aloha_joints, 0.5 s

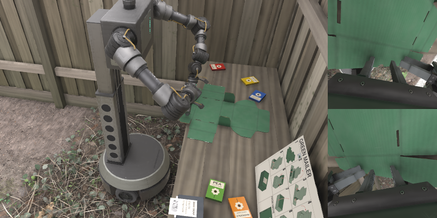R joints 60 29 -99 106 -45 -22 -27, 392 -58 831, 1 46 -89, -2 -89 -46, 44. L joints 66 24 -108 104 -39 -19 -25, 394 35 831, -1 -46 -89, -3 -89 46, 44. Torso joints 840. Base. Camera 504 -1369 1948, -15 75 -65, 98 20 1
[1.148, 0.417, -1.892, 1.821, -0.680, -0.335, -0.437, 0.40, 1.044, 0.502, -1.736, 1.856, -0.781, -0.389, -0.469, 0.40, 0.840, 0.000, 0.000, 0.000]

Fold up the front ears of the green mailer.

[1.279, 0.621, -1.916, 1.877, -0.765, -0.186, -0.529, 0.40, 1.161, 0.660, -1.755, 1.988, -0.880, -0.353, -0.373, 0.40, 0.840, 0.000, 0.000, 0.000]
